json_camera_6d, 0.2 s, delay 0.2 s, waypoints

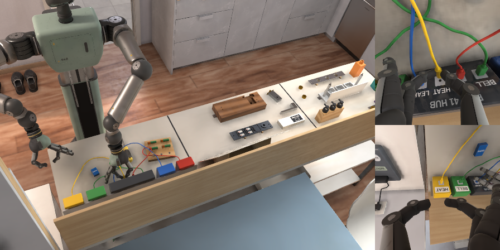R -629 182 1559, 31 89 34, 84 -42 35, 25, tips 0 -22 129, 23 102 129, 0 20 131, -23 102 130. L -321 256 1697, 11 86 49, 99 -16 6, 7, tips 0 15 145, 23 -89 140, 0 -10 146, -23 -84 142. Base. Camera 1558, 7 -63 -77
{"right": {"position": [-0.629, 0.182, 1.559], "rotation": [-0.453, -0.171, 0.875, 0.836, -0.423, 0.350], "gripper": 0.025, "thumb": [0.000, -0.022, 0.129], "index": [0.023, 0.102, 0.129], "middle": [0.000, 0.020, 0.131], "ring": [-0.023, 0.102, 0.130]}, "left": {"position": [-0.321, 0.256, 1.697], "rotation": [-0.131, -0.480, 0.867, 0.985, -0.159, 0.061], "gripper": 0.007, "thumb": [0.000, 0.015, 0.145], "index": [0.023, -0.089, 0.140], "middle": [0.000, -0.010, 0.146], "ring": [-0.023, -0.084, 0.142]}, "base": [0.000, 0.000, 0.000]}

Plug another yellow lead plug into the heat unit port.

{"right": {"position": [-0.630, 0.182, 1.559], "rotation": [-0.457, -0.180, 0.871, 0.835, -0.425, 0.350], "gripper": 0.025, "thumb": [0.000, -0.022, 0.129], "index": [0.023, 0.102, 0.130], "middle": [0.000, 0.021, 0.130], "ring": [-0.023, 0.102, 0.130]}, "left": {"position": [-0.319, 0.262, 1.692], "rotation": [-0.131, -0.480, 0.867, 0.985, -0.159, 0.060], "gripper": 0.000, "thumb": [0.000, 0.008, 0.142], "index": [0.023, -0.092, 0.137], "middle": [0.000, 0.000, 0.142], "ring": [-0.023, -0.085, 0.141]}, "base": [0.000, 0.000, 0.001]}
